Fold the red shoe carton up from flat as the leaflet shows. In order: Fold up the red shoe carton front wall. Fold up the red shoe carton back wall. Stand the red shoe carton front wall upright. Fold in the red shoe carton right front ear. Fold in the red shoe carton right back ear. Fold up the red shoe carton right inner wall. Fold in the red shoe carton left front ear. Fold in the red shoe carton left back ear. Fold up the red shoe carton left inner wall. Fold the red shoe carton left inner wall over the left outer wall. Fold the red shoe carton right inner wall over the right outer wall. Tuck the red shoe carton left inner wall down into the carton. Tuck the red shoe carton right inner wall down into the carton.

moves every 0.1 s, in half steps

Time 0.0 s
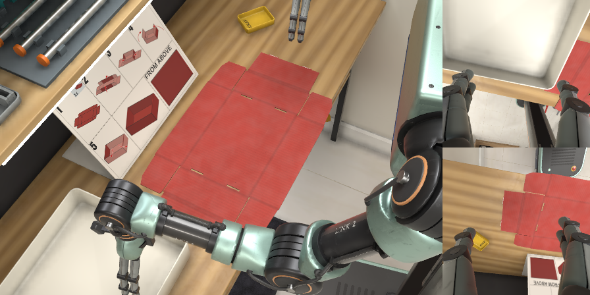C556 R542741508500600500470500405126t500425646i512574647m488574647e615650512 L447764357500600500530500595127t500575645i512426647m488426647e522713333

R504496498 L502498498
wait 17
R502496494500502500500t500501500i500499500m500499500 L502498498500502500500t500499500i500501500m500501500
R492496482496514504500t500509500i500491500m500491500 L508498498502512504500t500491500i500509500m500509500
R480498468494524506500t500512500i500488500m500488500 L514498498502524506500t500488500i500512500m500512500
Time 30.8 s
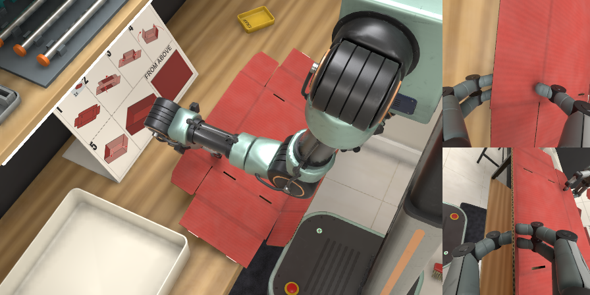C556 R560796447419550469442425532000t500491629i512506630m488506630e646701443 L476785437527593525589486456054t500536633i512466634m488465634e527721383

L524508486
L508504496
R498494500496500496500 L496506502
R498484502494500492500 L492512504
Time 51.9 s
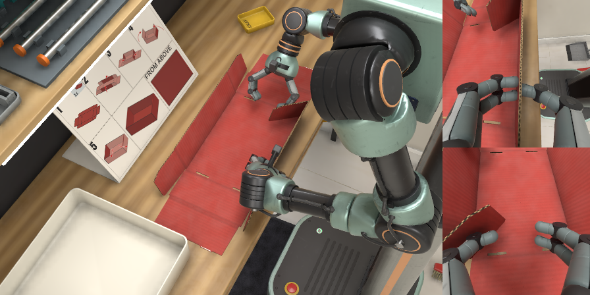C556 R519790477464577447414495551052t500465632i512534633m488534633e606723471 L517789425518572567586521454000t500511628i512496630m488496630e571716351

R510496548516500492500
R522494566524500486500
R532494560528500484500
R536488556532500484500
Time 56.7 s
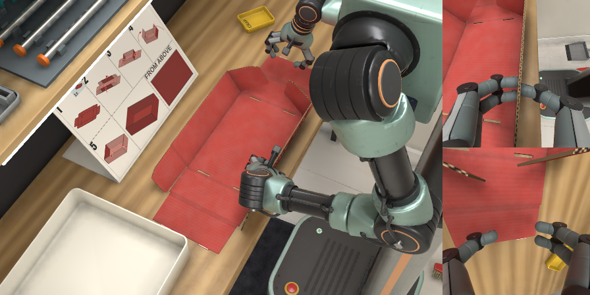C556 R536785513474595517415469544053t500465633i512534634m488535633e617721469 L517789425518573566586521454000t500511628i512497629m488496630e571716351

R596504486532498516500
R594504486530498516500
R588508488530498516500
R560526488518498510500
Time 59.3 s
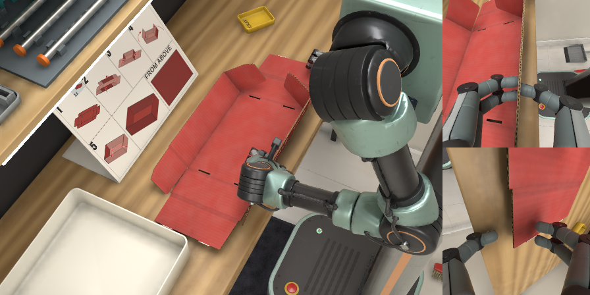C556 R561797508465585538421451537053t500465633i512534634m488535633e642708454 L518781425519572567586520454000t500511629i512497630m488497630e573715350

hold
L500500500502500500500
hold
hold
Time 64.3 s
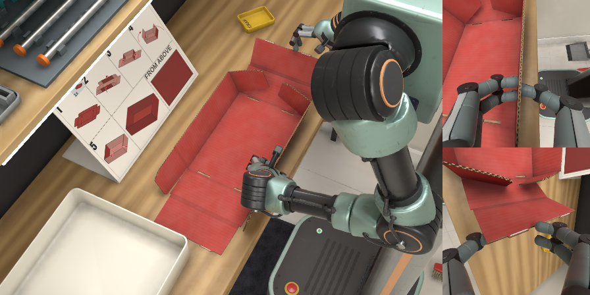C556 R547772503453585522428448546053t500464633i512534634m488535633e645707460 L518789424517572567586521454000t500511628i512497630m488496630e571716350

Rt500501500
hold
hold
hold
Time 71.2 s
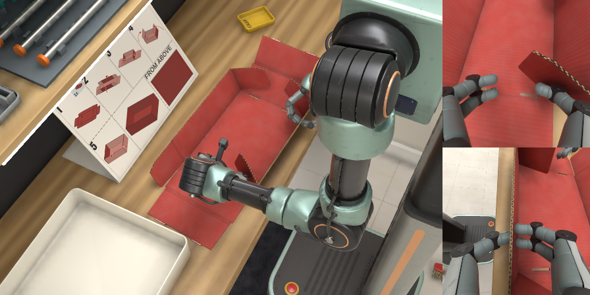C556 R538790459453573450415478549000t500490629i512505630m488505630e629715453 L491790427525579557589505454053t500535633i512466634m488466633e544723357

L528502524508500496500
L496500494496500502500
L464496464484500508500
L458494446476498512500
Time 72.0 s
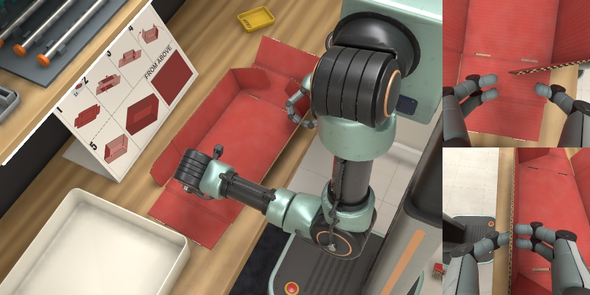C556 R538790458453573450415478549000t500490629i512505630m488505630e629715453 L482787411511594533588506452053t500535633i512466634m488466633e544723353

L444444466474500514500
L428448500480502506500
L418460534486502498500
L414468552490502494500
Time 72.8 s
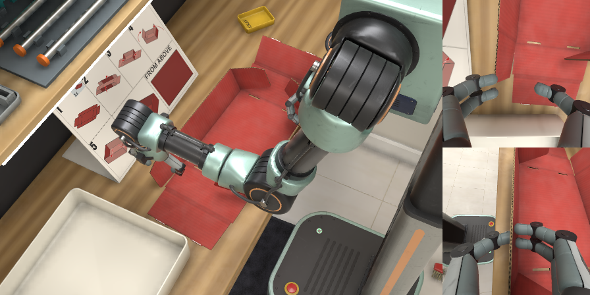C556 R538790459453573450415478549000t500490629i512505630m488505630e629715453 L450777424511598517587499450053t500535633i512466634m488466633e515720374

L480554522
L498568510
L506568504
L524550492
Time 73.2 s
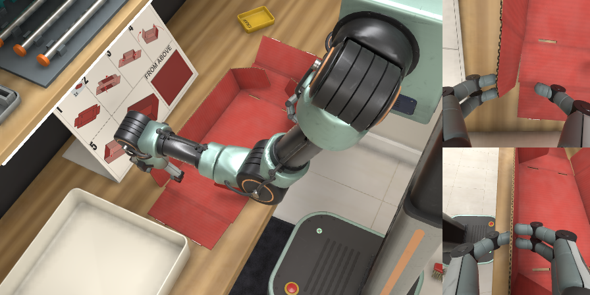C556 R538790459453573450415478549000t500490629i512505630m488505630e629715453 L450791425510598517587499450053t500535633i512466634m488466633e512718379

L542530480
L552520474
L556514472
L558504476506500496500
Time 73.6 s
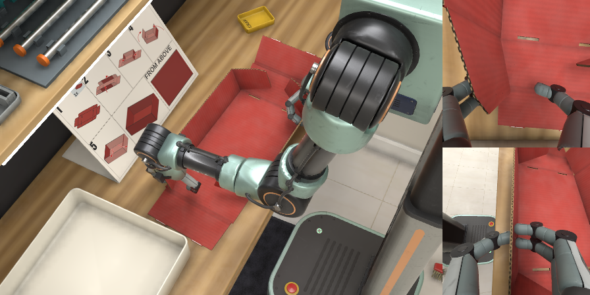C556 R538790459453573450415478549000t500490629i512505630m488505630e629715453 L461795420510598517587500450053t500535633i512464634m488466634e522721373

L558496482514500492500
L558492494520500488500i500502500
L556492508522500486500
L550494518526500484500
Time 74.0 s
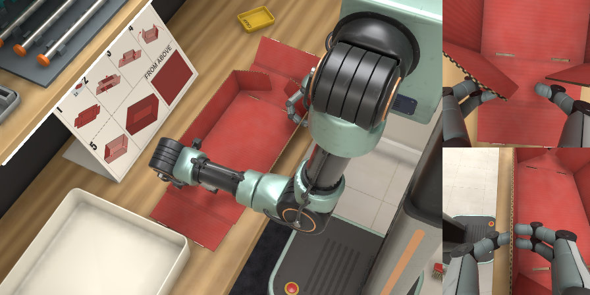C556 R538790459453573450415478549000t500490629i512505630m488505630e629715453 L473793420518593532587500450053t500535633i512464634m488466634e530723365

L540496526530500482500i500503500
L532500532534500482500
L526502534532500482500
L516502536522500486500
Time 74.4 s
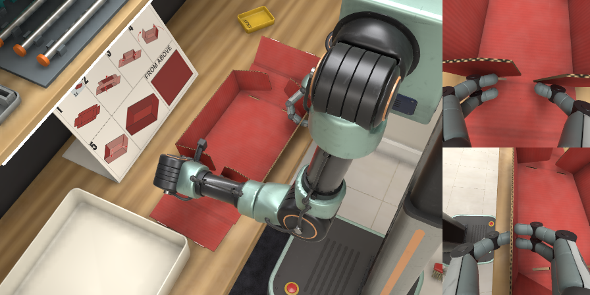C556 R538790459453573450415478548000t500490629i512505630m488505630e629715453 L479793427529581551587500451052t500535633i512466634m488466634e530723362

L506502540514500492500i500501499
L504504542508500496500
L502504532504500498500
L498498496496500502500i500499500
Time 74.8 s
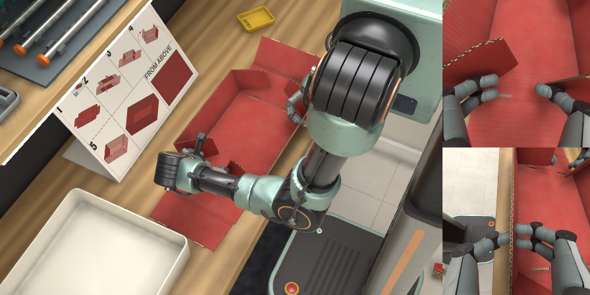C556 R538790459453573450415478548000t500490629i512505630m488505630e629715453 L480794434532577555587500451052t500535633i512467633m488466634e528723366

L492494456488500508500
L484492440480500512500i500499501
L478492448476500514500i500498501
L470492460472500516500
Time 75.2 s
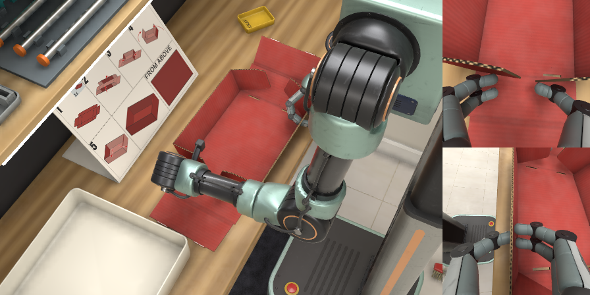C556 R538790459453573450415478548000t500490629i512505630m488505630e629715453 L476793422524587543587500451053t500535633i512466634m488466634e530723361

L468494466470500516500
L474488464474500522500
L482482460478498528500
L488478456482496530500
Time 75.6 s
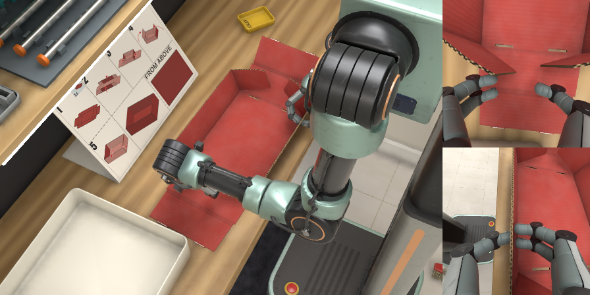C556 R538790459453573450415478549000t500490629i512505630m488505630e629715453 L470790414508596527587507451053t500535633i512466634m488466634e534723361

L488476456482496532500
L486478456482496532500
L490482456484496530500
L516490444488498532500
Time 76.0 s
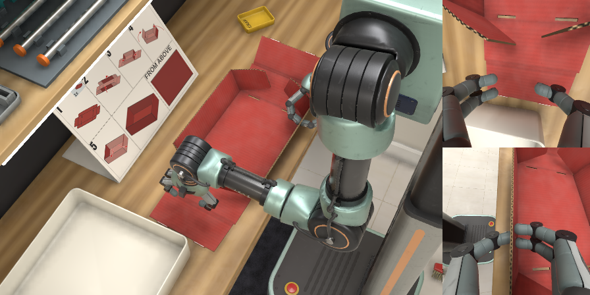C556 R538790459453573450415478548000t500490629i512505630m488505630e629715453 L467786403484598515585521452053t500535633i512465634m488466634e544723356

L544496434492500534500
L560500426494502534500
L566502424496502536500
L566504424498502536500
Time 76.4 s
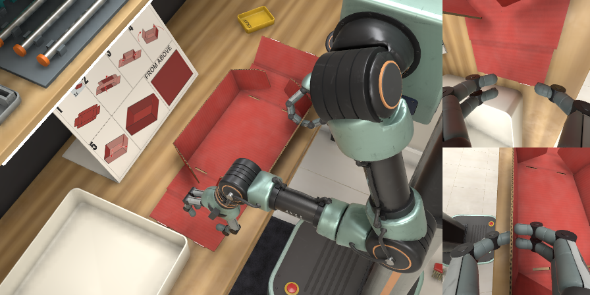C556 R538790459453573450415478548000t500490629i512505630m488505630e629715453 L480786387460591512577540450053t500535633i512465634m488466634e566716343

L564508428498502534500
Rt500513492m500487492 L546524452498500522500
L530544476
L512552496
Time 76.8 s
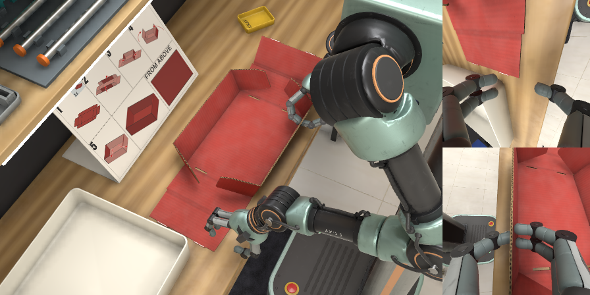C556 R538790458453573450415478548000t500490629i512505630m488505630e629715453 L489792378449585512571549450053t500535633i512465634m488466634e579706335

L500546502
L498528502
L498510502
hold
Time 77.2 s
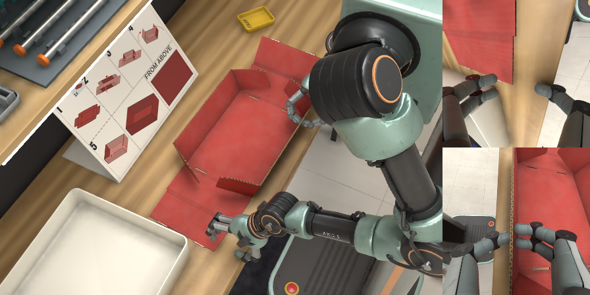C556 R538790459453573450415478548000t500490629i512505630m488505630e629715453 L488797378449585511571549450053t500535633i512465634m488466634e578708337

L500500502
R502506500 L498500502
R502488500498500498500 L492500506500502500500
R502466500 L484500510500504500500
R500454500496500500500 L484498510500504500500
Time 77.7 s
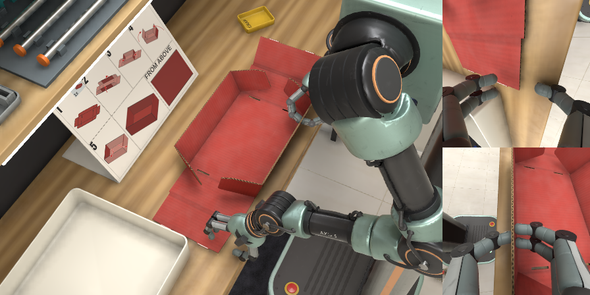C556 R539786459453573450415479549000t500490629i512505630m488504630e630714453 L487797379449585512570549449053t500535633i512465634m488466634e577709338

R500460500 L482500510500504500500
R498478500498498502500 L482500510500504500500
L480500512500504500500
L472500518
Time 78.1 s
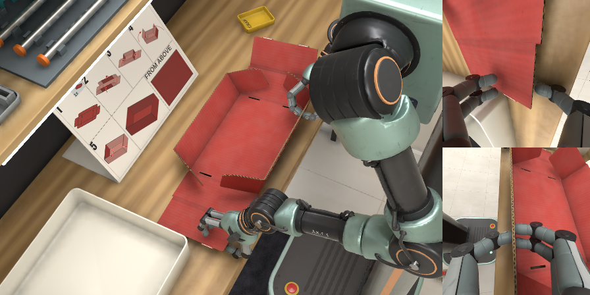C556 R538781458453572448415479548000t500490629i512504630m488504630e632714453 L483797382449585514569549447053t500535633i512465634m488466634e573711339

L462500524
L458500526
R500502500 L460500524
R500518500 L476500516
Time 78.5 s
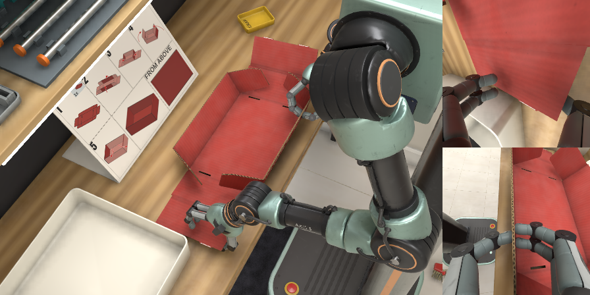C556 R538781459453572448415479548000t500490629i512504630m488504630e632714453 L475797387450585514569549447053t500535633i512465634m488466634e567715343

R502534500502500498500
R502544500
R500542500 L502492500502500500500
R500526500502500500500 L504458506506500498500
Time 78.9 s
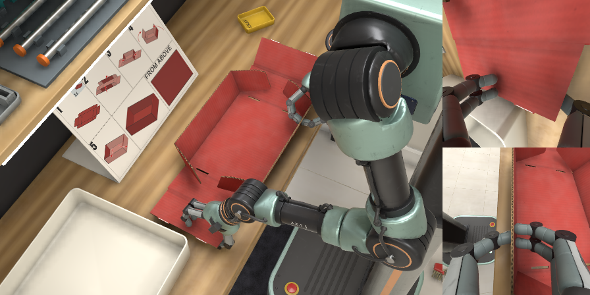C556 R538789459453572449415479549000t500490629i512504630m488504630e629715454 L474797388450585514569549447053t500535633i512465634m488466634e566716344

L508420514512500496500
Rt500514491m500489493 L514406524518500492500
L520406536522500488500
L526418548524500484500
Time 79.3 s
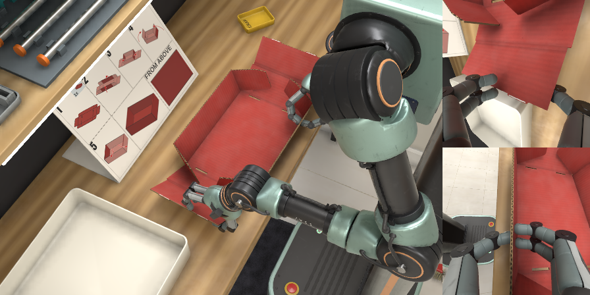C556 R538790458452572450415478549000t500489629i512504630m488505630e629715453 L477779392454586524572552453054t500536633i512465634m488466634e569712338

L532424556526500482500
L536440560528500482500t500499499
L538452562532502482500
L540464568532502480500
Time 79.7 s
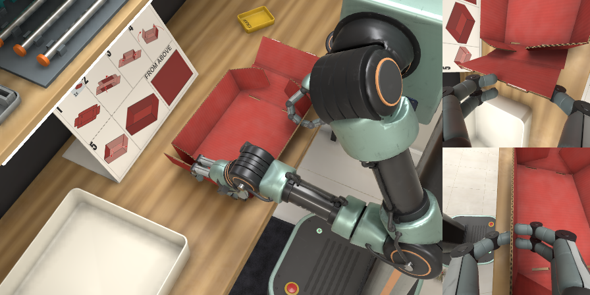C556 R538790458452572450415478549000t500489629i512504630m488505630e629715453 L485766405465584542578551463053t500536633i512465634m488466634e572712339

L540476568532500478500
L534492566530500476500
L532506562530502476500
L528516556530504476500
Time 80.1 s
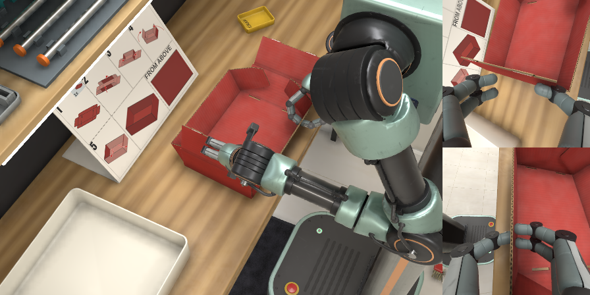C556 R538790458452572450415478549000t500489629i512504630m488505630e629715453 L493763419479577560586544473053t500535632i512465634m488466634e574713345

L526524548530502478500
L524534542526500482500
L522540538522500486500t500501501
L518546532514500492500
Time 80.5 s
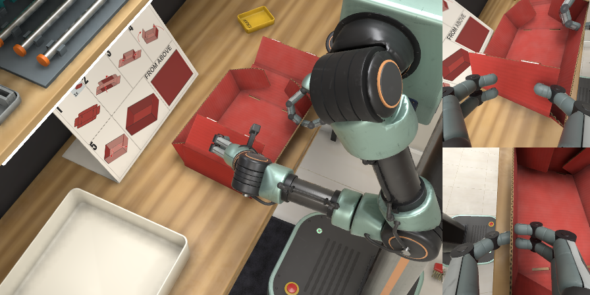C556 R538790458452572450415478549000t500489629i512504630m488505630e629715453 L498770428489566574591537480052t500534632i512465634m488466634e572714348

L510538520506500496500t500502501
L496498498496500502500t500502501
L482458478486498508500
L476450464478498516500
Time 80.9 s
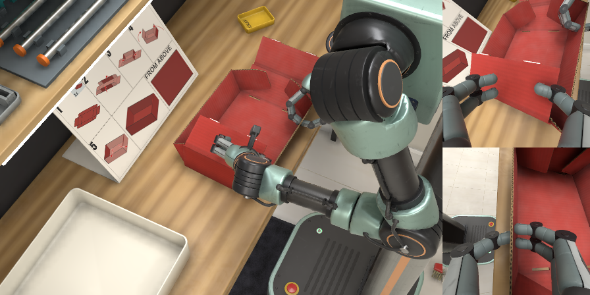C556 R538790458452572450415478549000t500489629i512504630m488505630e629715453 L498769428489568573591537479053t500535633i512465634m488466634e572714348

L472462458474500518500
L470474452472498520500
L470482450472498522500
L470492446472498522500
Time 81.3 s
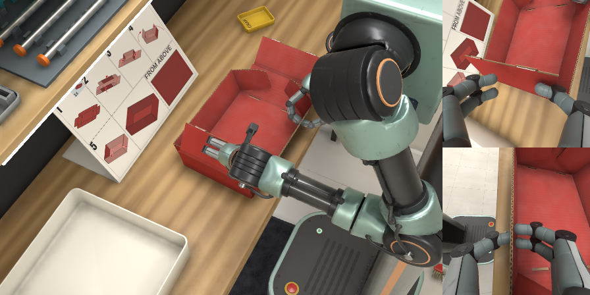C556 R538790458452572450415478549000t500489629i512504630m488505630e629715453 L492764418479578559585544472054t500536633i512465634m488466634e573713344

L466500444472498522500
L464512444472498522500
L462522442470498520500t500500499
L462538440470498518500
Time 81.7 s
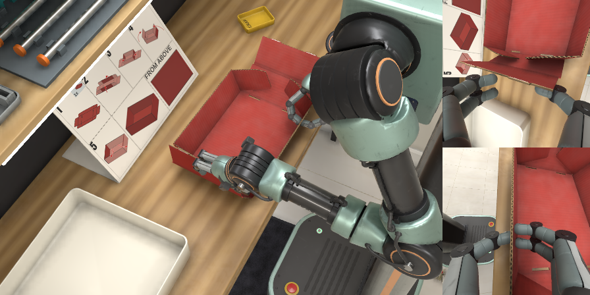C556 R538790458452572450415478549000t500489629i512504630m488505630e629715453 L485766405466584542578550463054t500536633i512465634m488466634e571712338

L464544446472500518500t500499500
L476532466482500512500
hold
hold
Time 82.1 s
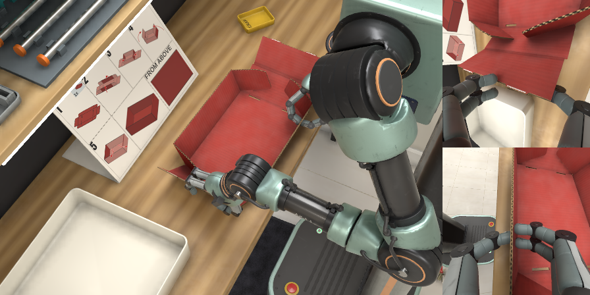C556 R538790458452572450415478549000t500489629i512504630m488505630e629715453 L479772397459586531574552457053t500535633i512465634m488466634e569712336

hold
hold
hold
hold
hold
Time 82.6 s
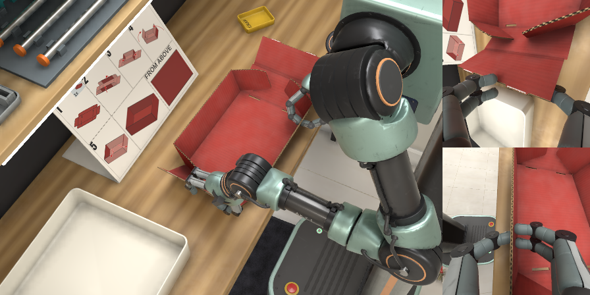C556 R538790458452572450415478549000t500489629i512504630m488505630e629715453 L479772397459586531574552457053t500535633i512465634m488466634e570712336

R502506502500500498500t500507496i500494497m500494497 L492500490500500498500
R500502502500502498500t500499500i500499500m500499500 L484500478502500496500
R498498500500504498500t500498500i500501500m500501500 L480500474502500494500
R498492500500504498500t500497500i500503500m500503500 L478500478502498492500
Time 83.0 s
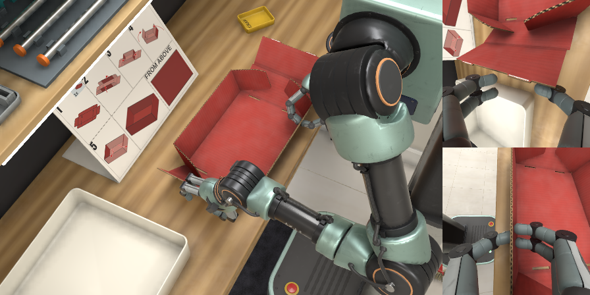C556 R538789458452573451416479551001t500487629i512505630m488505630e629715452 L476772393461587532576550457053t500535633i512465634m488466634e563711328

R502472498t500497500i500505500m500504500 L474502492502492488500
R508454496500502500500t500493500i500511500m500511500 L470502506500488482500
R512442494t500485501i500518500m500516500 L468502514498486480500
R516436498500502500500t500481503i500519503m500524503 L468504514496486480500
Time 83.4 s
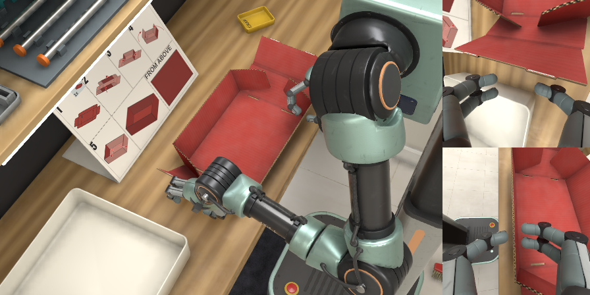C556 R540779458452573452417479552024t500477630i512518630m488517630e633712450 L470773393470591529585539464053t500535633i512465634m488466634e552714329

R530428522508514494500t500484504i500520504m500520504 L468504514496486480500
R544420552516526488500t500491502 L466502514496486480500
R536432578526526488500 L468502512498486482500
R522448598534520490500t500499500 L468502514498486482500
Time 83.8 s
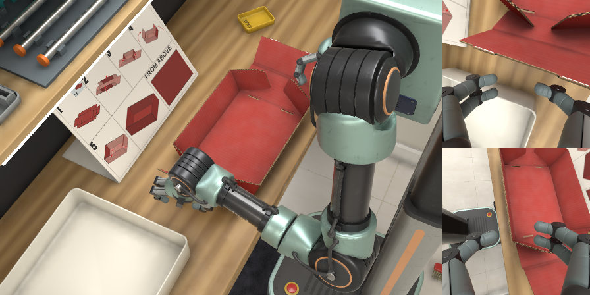C556 R547765470451582471424477561052t500465632i512534634m488534634e646705454 L463774396480595524593526473053t500535633i512465634m488466634e542718337

R508460614540514492500 L466504514496486480500
R502468622542508492500 L468504514496488482500
R498484624538506492500 L480502508498492490500
R500496626534504490500
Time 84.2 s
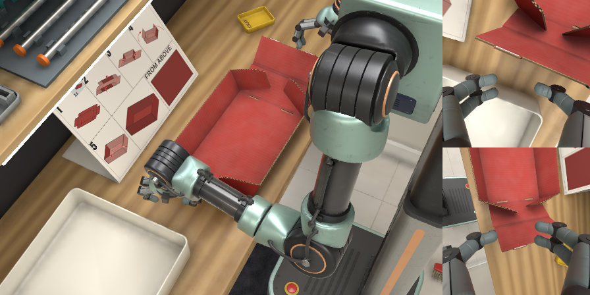C556 R547760496456590498426465557053t500464633i512534634m488534634e651702478 L458775398489597521597516480053t500535633i512465634m488466634e532720344

R502508624530502486500 L502498498500500500500
R500518620524502484500
R484540592506514484500
R464560562488530484500
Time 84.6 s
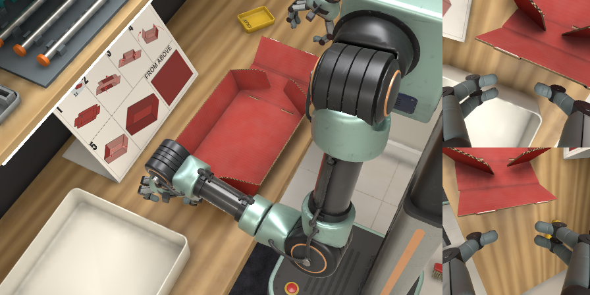C556 R546766519467594509426468559053t500464633i512534634m488534634e644702497 L458775398489597521597516479053t500535633i512465634m488466634e532720343

R450572540476538484500
R448568528474538486500
R466544514482524492500
R490514504
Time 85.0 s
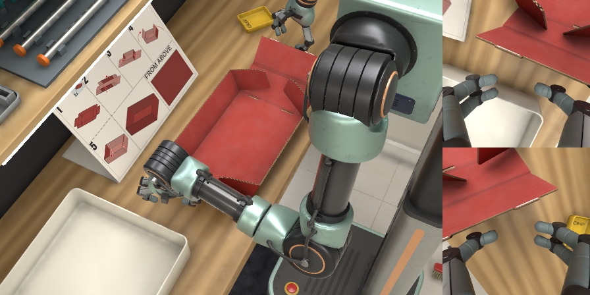C556 R537778524476597500439485578053t500464633i512534634m488534634e624715492 L458775398489597521597515479053t500535633i512465634m488466634e532720343

R504500500500502500500
hold
hold
hold
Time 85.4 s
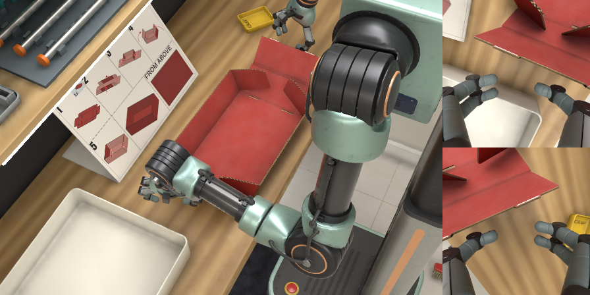C556 R537778524476597501439484578053t500464633i512534634m488534634e624716492 L458775398489597521597516479053t500535633i512465634m488466634e532720343

hold
hold
L502498498
hold
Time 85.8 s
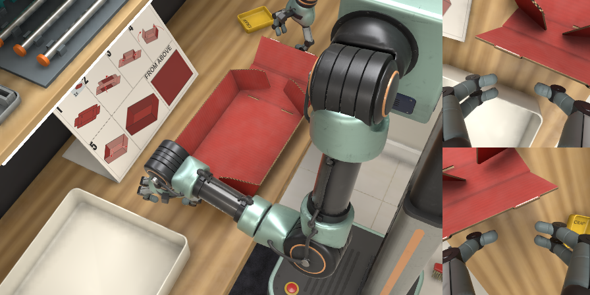C556 R537778525476597501439484578053t500464633i512534634m488534634e624716492 L458775398489597521597516479053t500535633i512465634m488466634e532720343

R502498498
hold
hold
R482502484492510500500 L508498516504478490500
R466502468484522500500 L518498532510458478500
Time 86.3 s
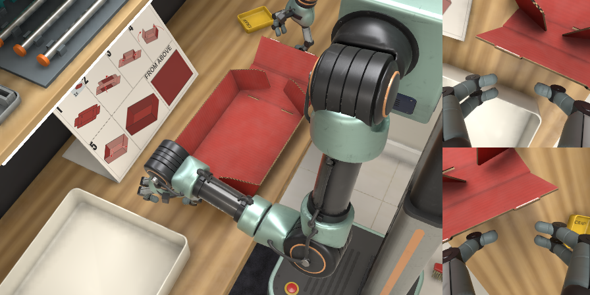C556 R536779523476597499441486580053t500464633i512534634m488534634e622717491 L459775399490597522598513485053t500535633i512465634m488466634e532721345

R470486464478536500500 L524496536512450474500
R482470464472546500500 L526494532514452472500
R488472460468550500500 L530492530516454470500
R490484458466550500500 L532492528516454470500t500501500
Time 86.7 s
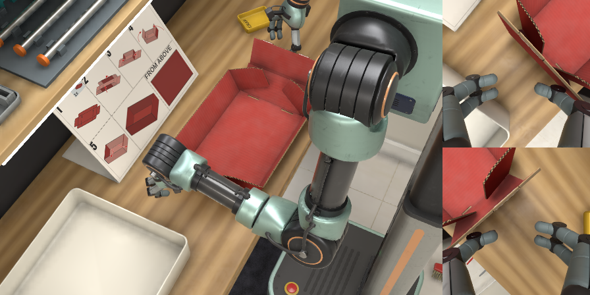C556 R530775515474596488469503595053t500464633i512534634m488534634e618718489 L464774407501595530597492521053t500535633i512465634m488466634e531721348

R490492458466548500500 L532494526514452470500
R492496456464548496500 L534498526512452468500
R492498456464550494500 L534498526510452468500
R490498454466550492500 L536498528506452466500
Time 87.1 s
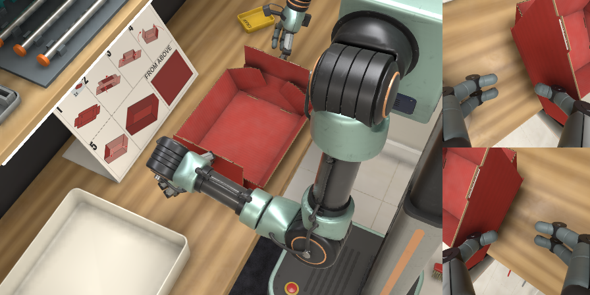C556 R528774506470592474504528596052t500465633i512534634m488534634e618719488 L471774413510591540580468551053t500535633i512465634m488466634e533722348

R490498452466550488500 L538498530504452466500
R490500450468546486500 L538500532502458468500
R484502448474536488500 L538504538502470474500
R480504448480522492500 L534508542502486482500
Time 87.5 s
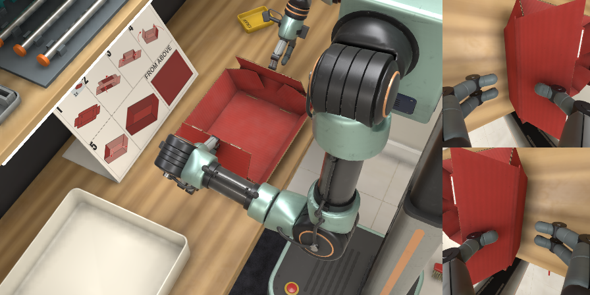C556 R525774495468588464537546581052t500465633i512534634m488534634e615721481 L479774420518587546552452570053t500535633i512465634m488466634e537723353

R474510448484510494500 L532512544500496486500
R476516452490504492500 L528518542496500490500
R480526464496500488500 L522526528490500492500t500501501
R490534480502500486500t500500499 L510532510486500496500
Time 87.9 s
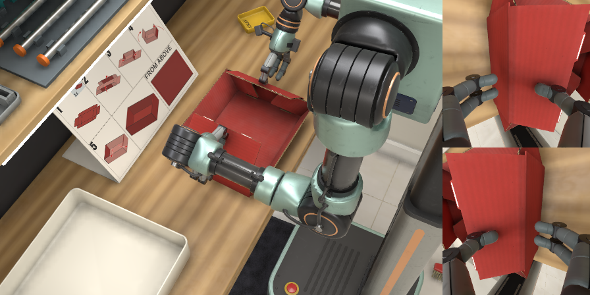C556 R520777486471586459544550574052t500465632i512534634m488534634e607723472 L485778428524586544547450573053t500536632i512465634m488466634e540724364

R502530498506500488500 L500528494486500500500
R512520510508500490500 L494520486490500504500
R514516518508500494500 L492518480492500506500t500499501
R514518518 L492520480t500498501
